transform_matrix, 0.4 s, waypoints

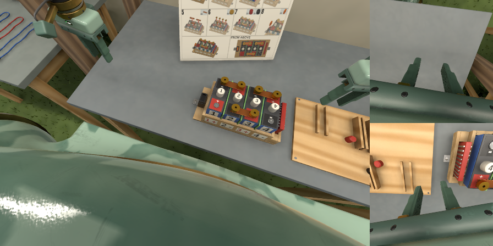R 449 -302 151, 0 1 -100, -27 96 1, 37. L 373 368 174, 0 0 -100, 13 99 0, 42. Base. Head 19 68. Camera 119 18 496, 36 12 -92, 32 -95 0
right matrix: -0.964 -0.267 0.000 0.449 -0.267 0.964 0.009 -0.302 -0.003 0.008 -1.000 0.151; gripper: 0.037
left matrix: -0.991 0.134 0.001 0.373 0.134 0.991 0.001 0.368 -0.001 0.001 -1.000 0.174; gripper: 0.042
base: 0.000 0.000 0.000
head: 0.329 1.179

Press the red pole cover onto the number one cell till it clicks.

right matrix: -0.534 -0.846 0.000 0.442 -0.846 0.534 0.000 -0.402 0.000 0.000 -1.000 0.117
left matrix: -0.991 0.134 0.001 0.373 0.134 0.991 0.002 0.368 -0.001 0.002 -1.000 0.174
